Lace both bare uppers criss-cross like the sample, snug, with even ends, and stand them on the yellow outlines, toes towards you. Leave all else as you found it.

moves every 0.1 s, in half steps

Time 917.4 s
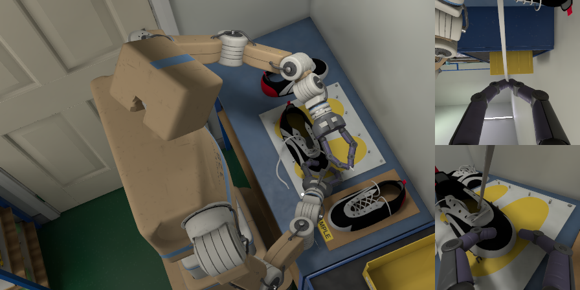C565 R536906412529546584591513461034t500474630i500525631e483852312 L546845388541530414590500543000t500507646i500496647e466821472

R497504501
hold
R497502501
hold
R497500498
R494488491t500500501
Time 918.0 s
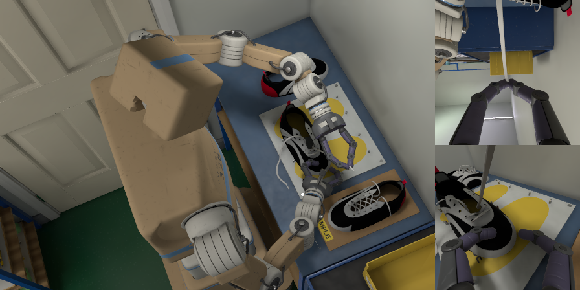C565 R535906412529546584591513461035t500474630i500525631e483852312 L546845388541530414590500543000t500507646i500496647e466822472

R491474485
R495466481
R505464477498500492500t500505500i500495500
R516452474491506457500t500502499i500497499 L497498498
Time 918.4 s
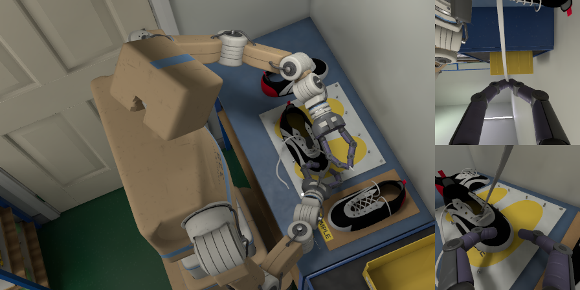C565 R536900408532546583592508461030t500476631i500523631e481853307 L545845388541530414590500543000t500507646i500496647e466822472

R523438470482510421500t500504499i500496500 L500498496
R520436468476512401500t500500499i500498499 L503496488500498500500
R519442469475512396500t500502499i500495498 L507494481
R515450472474514393500t500499500i500499500 L508496479500498500500
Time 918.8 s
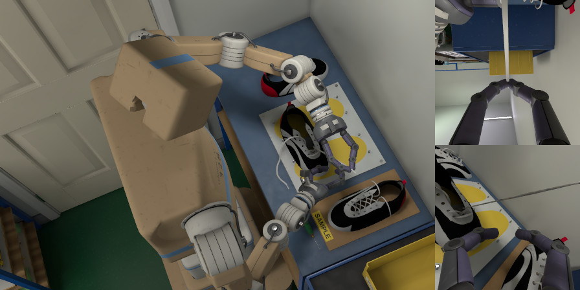C565 R541888401563526573571443459025t500478629i500519629e471853302 L547844385541530414590500544000t500507646i500496647e467821470

R512454472472514392500t500501499i500496499 L508496484
R509456473475516396500t500500501i500500501
R508458472475516396500t500503499i500497499 L499496497
R503456472475518396500t500501501i500502501
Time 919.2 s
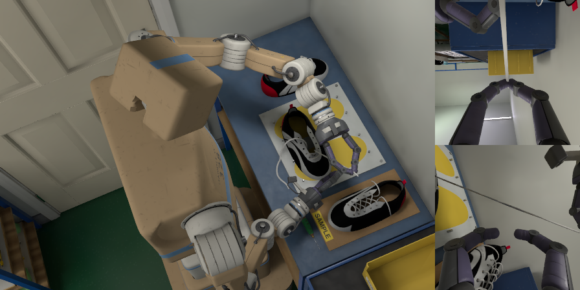C565 R544878395576487564508404472022t500480629i500518629e468854307 L548844383542530414590500544000t500507646i500496647e468821468

R503454472474522397500i500502501
R500448469473528399500
R498442466468532403500
R495426459458540404500
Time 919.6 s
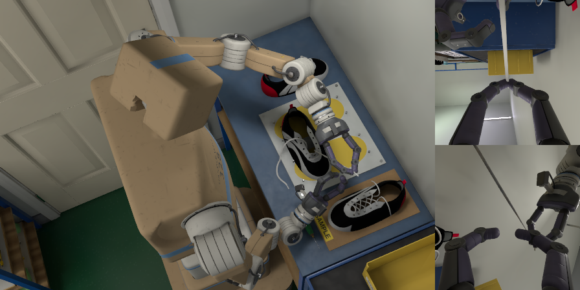C565 R544867388565451558440420500024t500479630i500520630e472854319 L548844384542530414590500544000t500507646i500496647e468821468

R492416455454544411500e538496481
R491434464466534437500
R494464480484516469500
R497484493496506491500
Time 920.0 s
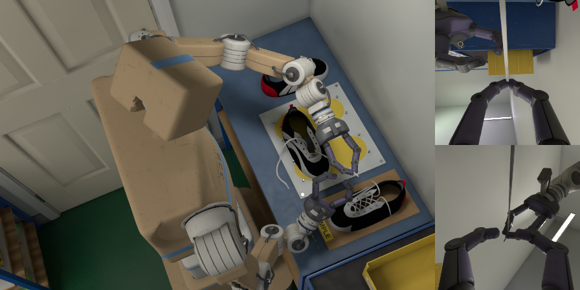C565 R543856382556441558418451529024t500479630i500520630e478854313 L548844383542530414590500544000t500507646i500496647e468821468

hold
hold
hold
R497496501500500500500
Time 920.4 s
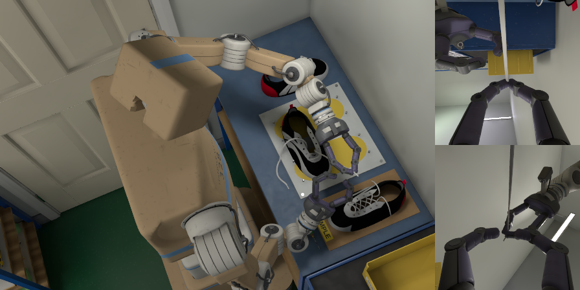C565 R543856382556441558418450529024t500479630i500520630e478854313 L548844383542530414590500544000t500507646i500496647e468821468

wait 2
R498498499
hold
R503492507502500501500
R512484519504500505500
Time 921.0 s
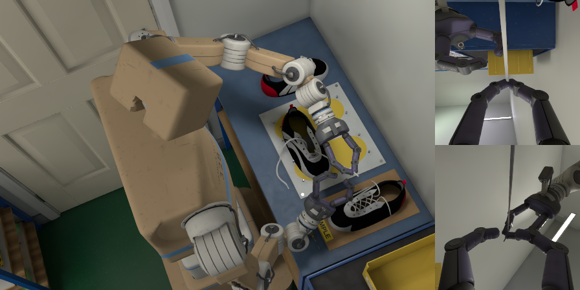C565 R543855383557441557418450528024t500479630i500520630e478854313 L548844383542530414590500544000t500507646i500496647e468821468

R518480528504500505500
R518482528
R513486522
R505492510
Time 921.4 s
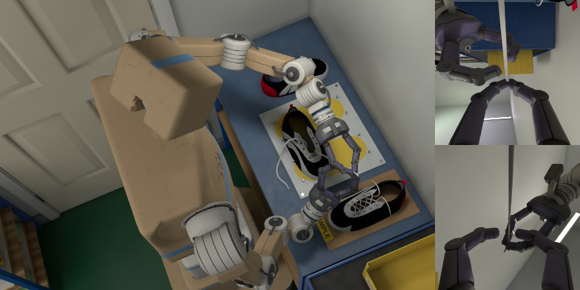C565 R547852388558441556419448528024t500479630i500520630e481853316 L548844384542530414590500544000t500507646i500496647e468821468

hold
hold
Rt500505500i500495500
hold
Rt500505500
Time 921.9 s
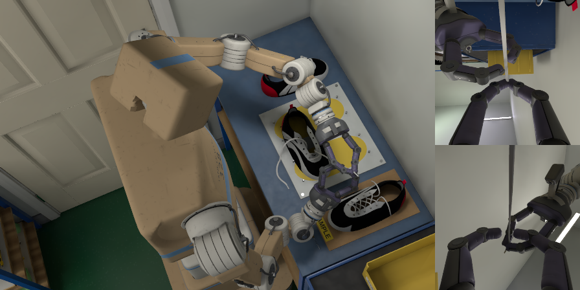C565 R547852388558441556419448528016t500484630i500516630e481853317 L548844383542530414590500544000t500507646i500496647e468821468

Rt500503500i500495500
Rt500502500i500495500
Rt500503500i500495500
Rt500503500i500495500
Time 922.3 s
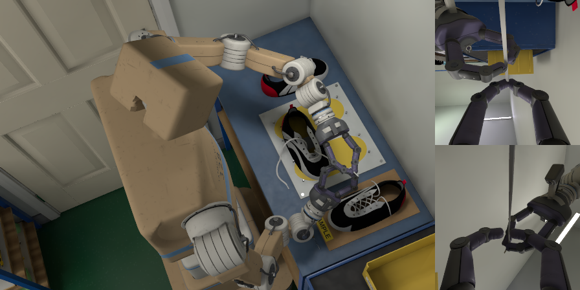C565 R547852388558441556419448528008t500487630i500511630e481853317 L548844383542530414590500544000t500507646i500496647e468821468

Rt500504500i500495500
Rt500504500i500495500
Rt500504500i500495500
Rt500504500i500495500
Rt500504500i500495500
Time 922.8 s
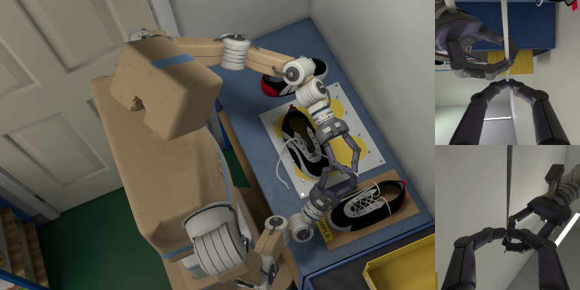C565 R547853388558441556419448528000t500492632i500506632e481853317 L548844383542530414590500544000t500507646i500496647e468821468

Rt500505499i500494499
Rt500502498i500497498
Rt500504496i500493495
Rt500507495i500489493
Ri500489493
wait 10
R497496501
hold
R497496501
hold
hold
Lt500481489i500528482
Lt500493495i500512492
Lt500507499i500493498
Lt500512500i500485500
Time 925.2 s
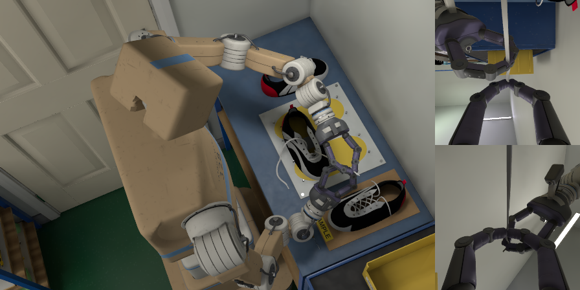C565 R547852388558441556419448528000t500492631i500505632e481853317 L548844383542530414590500544000t500508645i500495646e468821468

Lt500513501i500484501
Li500488501
Lt500503500i500496500
Lt500499500
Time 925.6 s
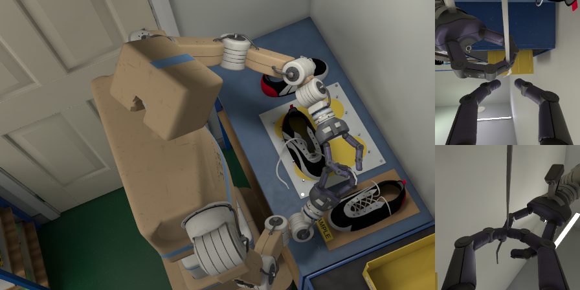C565 R547852388558441556419448528000t500492631i500505632e481853317 L548844383542530414590500544024t500521646i500480647e468821468

Lt500499500
hold
L496490507
L491478518
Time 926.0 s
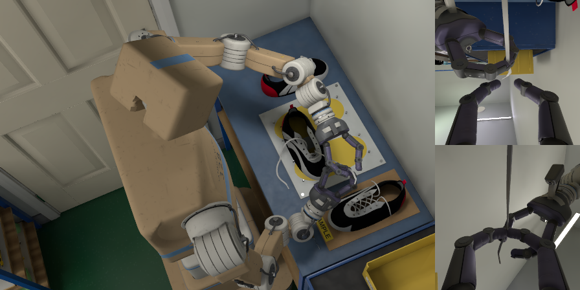C565 R547852388558441556419448528000t500492631i500505632e481853317 L548844384542530414590500544023t500520646i500480646e468821468

L479476534500502500500
L464484551503508499500
L448502566513522494500
L436522578527544486500
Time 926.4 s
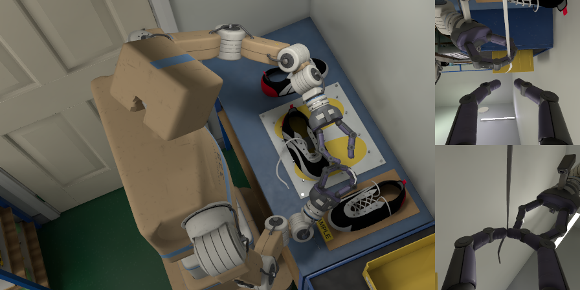C565 R547852388558441556419448528000t500492631i500505632e481853317 L542842394537533413592497538023t500520646i500480646e465819478

L433540579534554479500
L435550580537554471500
L438560570539550463500
L441570565540548457500
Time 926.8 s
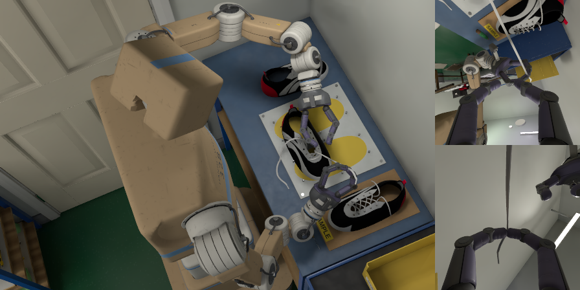C565 R547852389558441556419448528000t500492631i500505632e481853317 L529853410514550415596472500023t500520646i500480646e466808486

L443578559543542453500
L445582555548538448500
L446580554548534448500
L445578555548534452500
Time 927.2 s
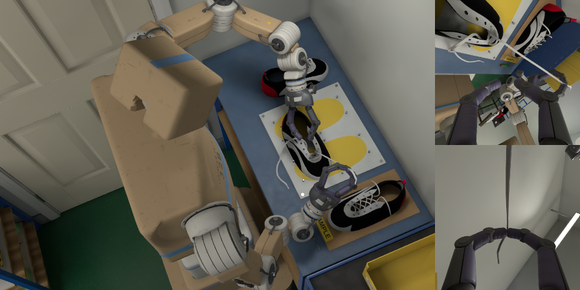C565 R547852389558441556419448528000t500492631i500505632e481853317 L519868421513568428579449466023t500520646i500480646e459806494

L438576558547536458500
L437570560546534460500
L447552548538526469500
L472524523518514485500
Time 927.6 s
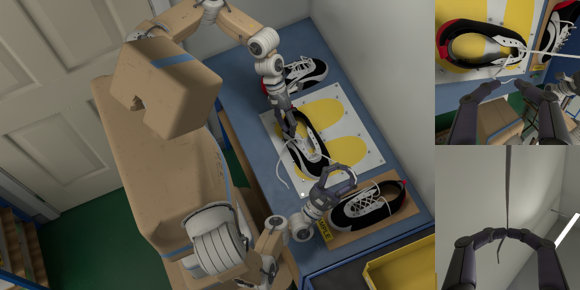C565 R547852389558441556419448528000t500492631i500505632e481853317 L507885435523583450548445431023t500520646i500480646e450807501

L492504505
hold
hold
hold
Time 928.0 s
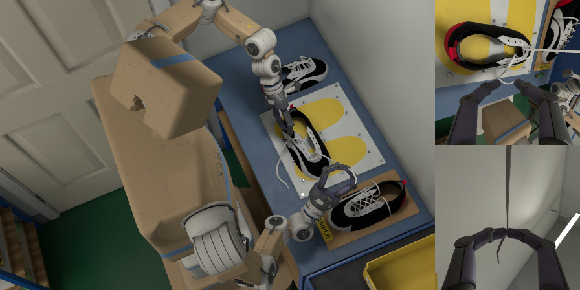C565 R547852389558441556419448528000t500492631i500505632e481853317 L506886436523584451545446429023t500520646i500480646e449807502

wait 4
L500496496
hold
hold
L498498499
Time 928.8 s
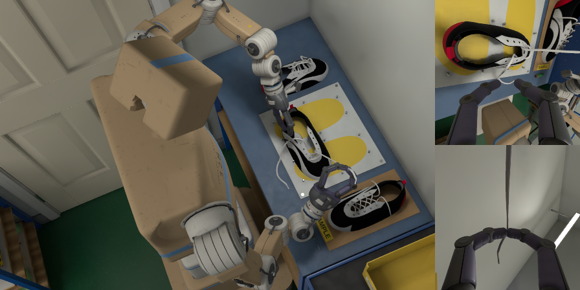C565 R547852389558441556419448528000t500492631i500505632e481853317 L506886436523584451545446429023t500520646i500480646e449807501

L498500499504502498500
L501506498513520494500
L506512494522540490500
L508518491530554486500
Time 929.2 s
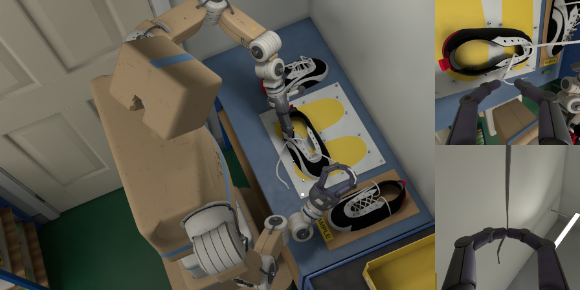C565 R547852389558441556419448528000t500492631i500505632e481853317 L507888435519588456529452417023t500520646i500480646e453806499

L509522489531558484500
L506526490524546487500
L505528489516526493500t500495500i500505500
L504526490
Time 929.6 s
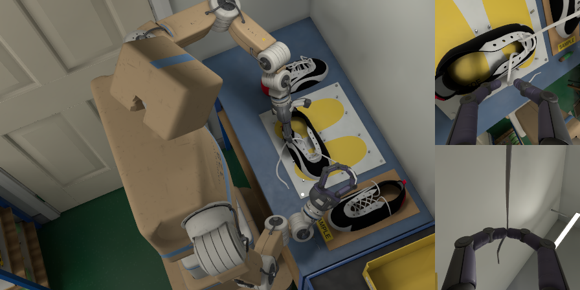C565 R547852389558441556419448528000t500492631i500505632e481853317 L508894434515592465500464407019t500517646i500482646e461805492

L502520489t500495500
L500510493501500498500t500495500i500505500
Lt500495500i500504500
Lt500495500i500504500
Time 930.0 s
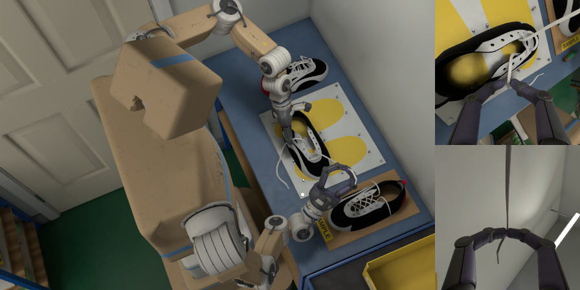C565 R547852389558441556419448528000t500492631i500505632e481853317 L509896433515593465500465406007t500511646i500488646e462807490

Lt500495500i500505500
Lt500495500i500505500
Lt500495500i500505500
Lt500494500i500505500
Lt500493499i500506499
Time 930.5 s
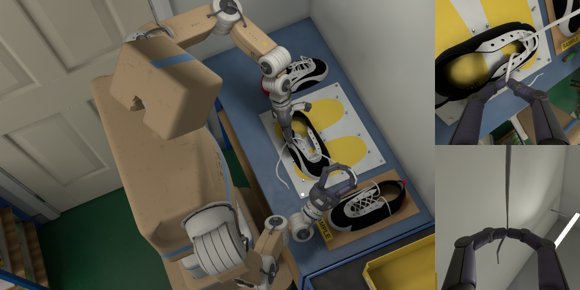C565 R547852389558441556419448528000t500492631i500505632e481853317 L509896433515593465500465406000t500507647i500491648e462807490

Li500508499
Lt500493497i500509497
Lt500489495i500514494
Lt500486493i500518491
hold
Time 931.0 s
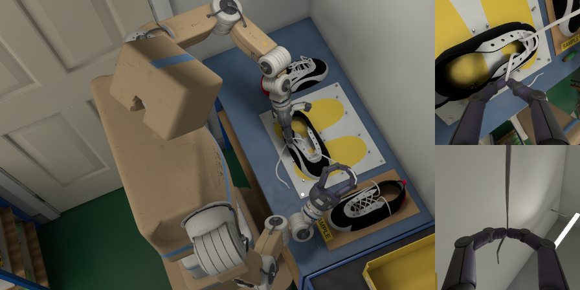C565 R547852389558441556419448528000t500492631i500505632e481853317 L509896433515593465500465406000t500506648i500491648e462807490

hold
hold
L498490492492484509500
L497482482485466517500
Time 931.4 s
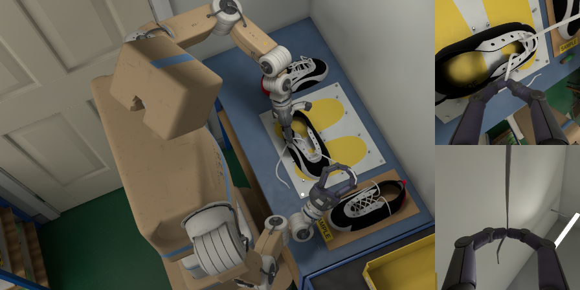C565 R547852389558441556419448528000t500492631i500505632e481853317 L509895432514592463508462408000t500504647i500492648e462807490

L498478473480454525500
L500478465477448526500
L505486454474446527500
L507494446475448522500
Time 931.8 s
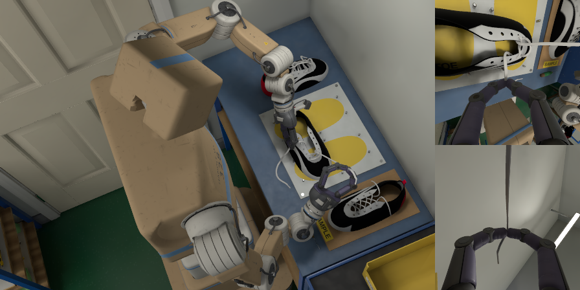C565 R547852389558441556419448528000t500492631i500505632e481853317 L509892424512588454547454425000t500504647i500492648e462810489

L510502441474450519500
L514506438473452517500
L519516442474458515500
L523524446477464514500
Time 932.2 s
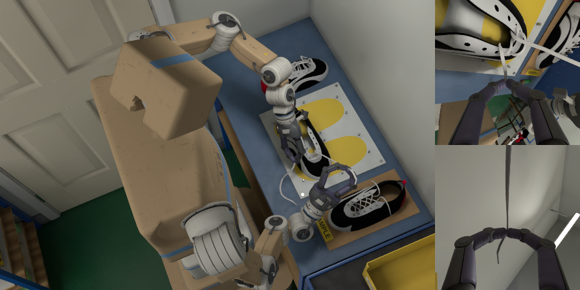C565 R547852389558441556419448528000t500492631i500505632e481853317 L513895412518580443573450453000t500504647i500492648e460818485

L525530455480472514500
L525528464483478508500
L517520475490486505500
L507508488495494501500
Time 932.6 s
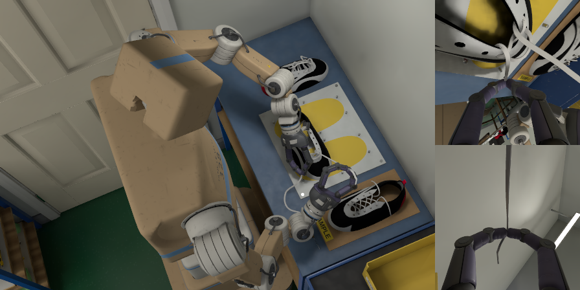C565 R547852388558441556419448528000t500492631i500505632e481853317 L518900405521576438582452468000t500504647i500492648e461825477

L502500497498498499500
hold
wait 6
Lt500491495i500514493
Lt500500498i500504497
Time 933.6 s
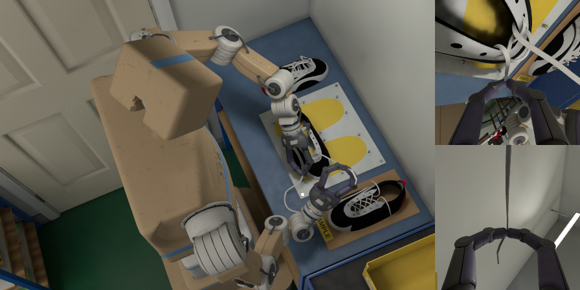C565 R547852388558441556419448528000t500492631i500505632e481853317 L518900405521576438582451469000t500504647i500493647e461825477

Lt500511499i500493499
Lt500514499i500489499
Lt500513500i500489500
Lt500506500i500493500
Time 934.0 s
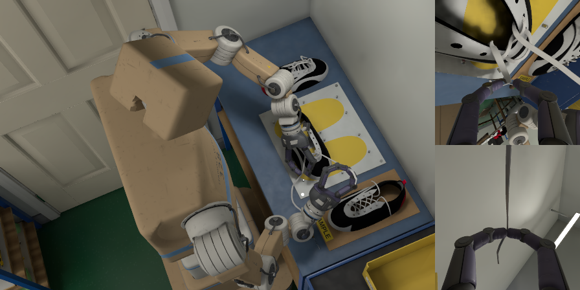C565 R547852388558441556419448528000t500492631i500505632e481853317 L518900405521576438582451469019t500519646i500483646e461825477

L497498501i500497500
Lt500499500
hold
Li500501500
L496492500
L493486503
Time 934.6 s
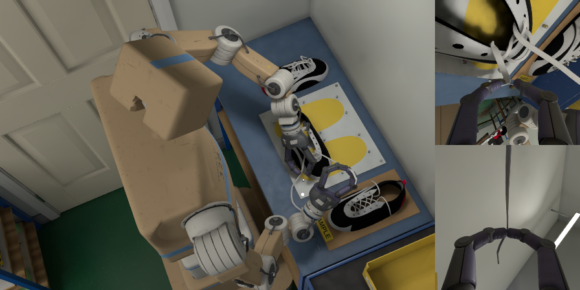C565 R547852388558441556419448528000t500492631i500505632e481853317 L517900405521576438582451469020t500519646i500482646e461825477

L491472511
L489458522
L492450533501498503500
L496454542500494504500
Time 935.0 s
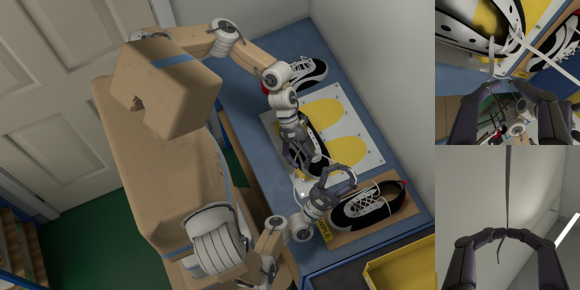C565 R547852388558441556419448528000t500492631i500505632e481853317 L516893409521576438582452469020t500519646i500482646e459822483

L505458553498484511500
L513458567496470521500
L519460577495458532500
L523464585495446539500
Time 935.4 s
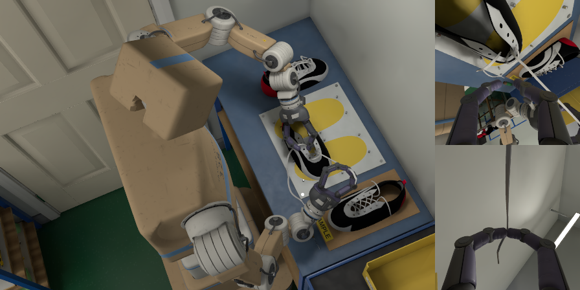C565 R547852389558441556419448528000t500492631i500505632e481853317 L519885422523578441592463487020t500519646i500482646e457816490

L526468584494440544500
L527474578492436544500
L527484563489434545500
L522496544488438542500
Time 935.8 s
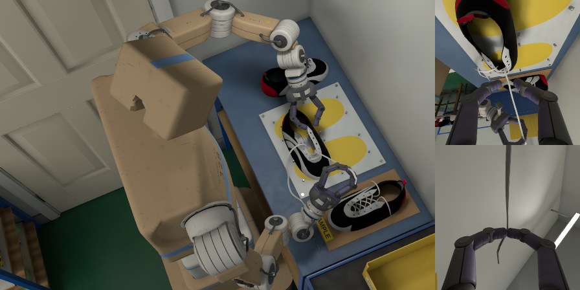C565 R547852389558441556419448528000t500492631i500505632e481853317 L525880439523582447595494531020t500519646i500482646e459812491

L521504527486436543500
L522514514483432543500
L520520505483434539500
L516520500485446533500
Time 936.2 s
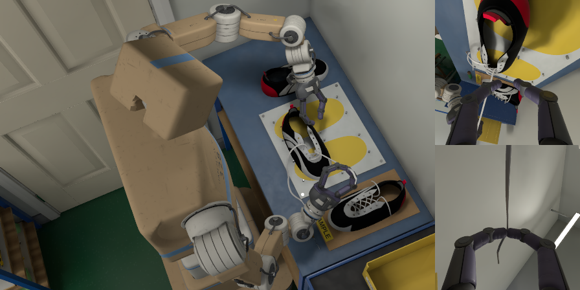C565 R547852389558441556419448528000t500492631i500505632e481853317 L530883443522583448567526569020t500519646i500482646e463812486

L510514499489464522500
L504506498495480511500
hold
hold
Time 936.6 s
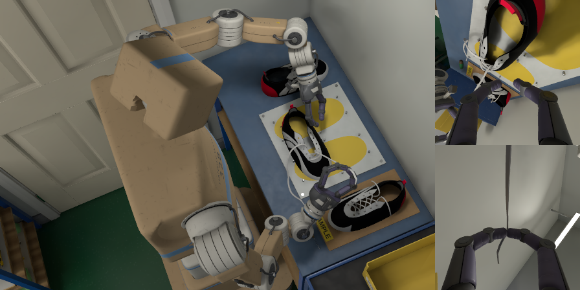C565 R547852389558441556419448528000t500492631i500505632e481853316 L532885443522582448551535578020t500519646i500482646e464813484

R492518514512486531500 L497496498
R484538526525472562500
R480552532535464585500
R479558534538462596500
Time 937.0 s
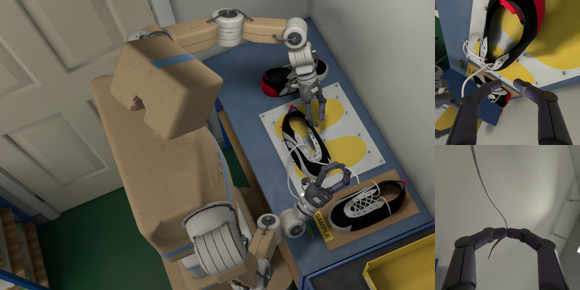C565 R545860393568455558441420506000t500492631i500505632e476854314 L532885443522582448551535578020t500519646i500482646e464813484

R480554532540464595500
R482546526542468592500
R486538519542470592500
R488530512542474589500
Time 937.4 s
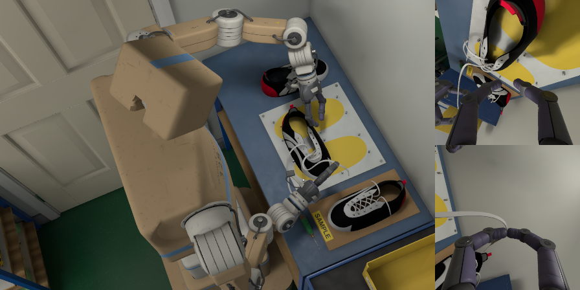C565 R542871399574484565506405470000t500492631i500505632e471854308 L531885443522582448551535578020t500519646i500482646e464813484

R488520504543478587500e502494462
R488514497545480591500
R486506492545482591500
R485498486545484591500
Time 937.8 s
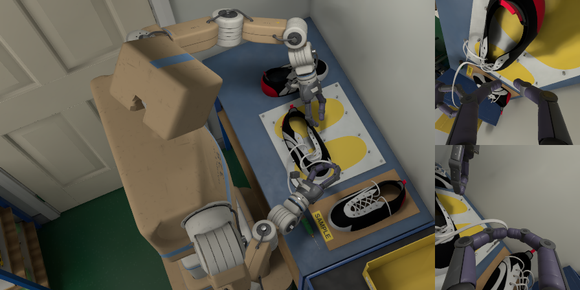C565 R540875400568504573557435450000t500492631i500505632e471853299 L532885443522582448552535578020t500519646i500482646e464813484

R481492481543488590500
R475490480543490594500
R465488481540492592500
R455490482538496596500e513482456
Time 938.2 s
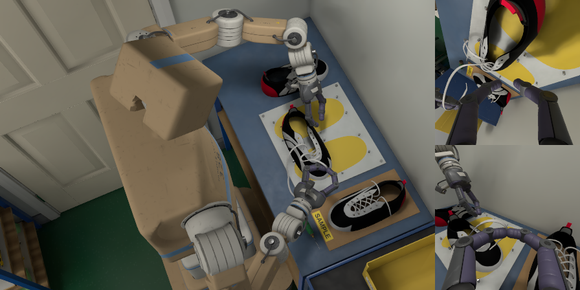C565 R535874397554519582583500445000t500492631i500505632e471850289 L532885443522582448552535578020t500519646i500482646e464813484

R446492485534500598500
R438496490529502598500
R438496497521498576500
R442496502516490550500
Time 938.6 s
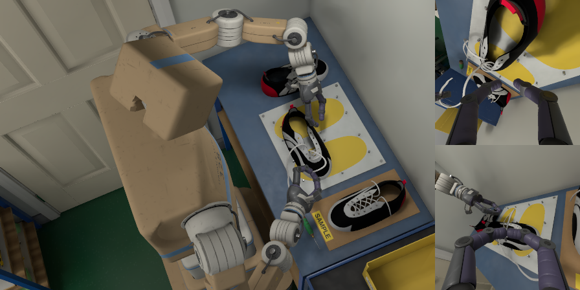C565 R522874395535531588558567453000t500492631i500505632e471847283 L532885443522583448552535578020t500519646i500482646e464813484

R452494513513482510500
R459494522509474477500
R468490530505466442500
R472490534502462419500
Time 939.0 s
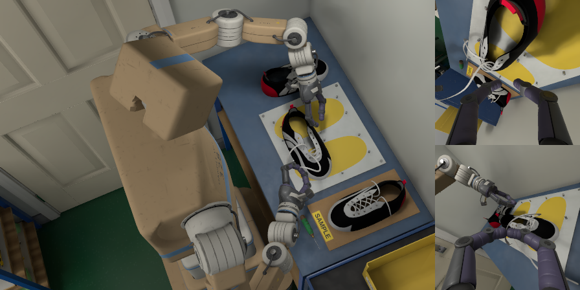C565 R513873399522523595572562468000t500492631i500505632e473847282 L532885443522583448552535578020t500519646i500482646e464813484

R479490539502460401500
R484492542502458393500
R489496540501460391500
R491498541502462393500
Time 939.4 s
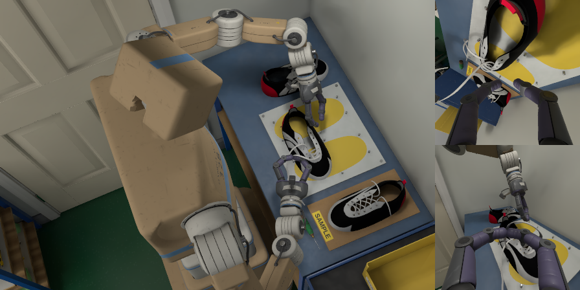C565 R510871408507512599600495494000t500492631i500505632e484847288 L532885443522583448552535578020t500519646i500482646e464813484

R490504539501466407500
R493508535500472420500e561490538
R491518530500482446500
R490524524500490469500
